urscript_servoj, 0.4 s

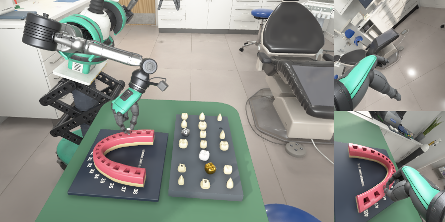R joints 16 114 -13 108 89 -101 149, 374 -539 77, -1 -1 -100, -70 -71 1, 3, tips 15 33 124, 17 57 126, 7 45 63, -10 42 56, -22 41 51. L joints 8 75 60 118 87 -105 16, 408 435 279, 0 0 -100, -100 0 0, 96, tips 15 12 123, 21 -106 124, 4 -106 125, -13 -107 122, -28 -104 102. Torso joints 115. Base. Camera 584 -1186 584, -10 83 -55, 99 11 -1
servoj([0.2762, 1.9873, -0.2328, 1.8865, 1.5599, -1.7645, 2.5929]) # right
rq_move(246) # right
set_thumb([0.015, 0.033, 0.124]) # right
set_index([0.017, 0.057, 0.126]) # right
set_middle([0.007, 0.045, 0.063]) # right
set_ring([-0.010, 0.042, 0.056]) # right
set_little([-0.022, 0.041, 0.051]) # right
servoj([0.1449, 1.3169, 1.0401, 2.0660, 1.5146, -1.8327, 0.2851]) # left
rq_move(0) # left
set_thumb([0.015, 0.012, 0.123]) # left
set_index([0.021, -0.106, 0.124]) # left
set_middle([0.004, -0.106, 0.125]) # left
set_ring([-0.013, -0.107, 0.122]) # left
set_little([-0.028, -0.104, 0.102]) # left
set_torso([0.115])
set_base([0.000, 0.000, 0.0000])

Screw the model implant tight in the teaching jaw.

servoj([0.2755, 1.9855, -0.2313, 1.8814, 1.5611, -1.7641, 2.5845]) # right
rq_move(243) # right
set_thumb([0.016, 0.032, 0.124]) # right
set_index([0.017, 0.058, 0.125]) # right
set_ring([-0.011, 0.042, 0.057]) # right
set_little([-0.021, 0.041, 0.051]) # right
servoj([0.1442, 1.3170, 1.0391, 2.0668, 1.5145, -1.8321, 0.2859]) # left
